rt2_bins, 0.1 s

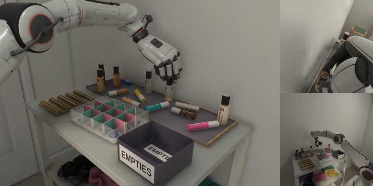R 860 17 909, 36 0 -93, 0 -100 0, 10, tips 21 44 177, 22 89 178, 9 62 105, -14 57 93, -30 55 85. Base. Camera 115 -455 1200, 71 60 -38, 65 -76 1

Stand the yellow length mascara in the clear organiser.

0 128 128 128 128 128 128 255 128 132 127 129 124 127 128 128 127 128 128 127 128 128 127 128 128 128
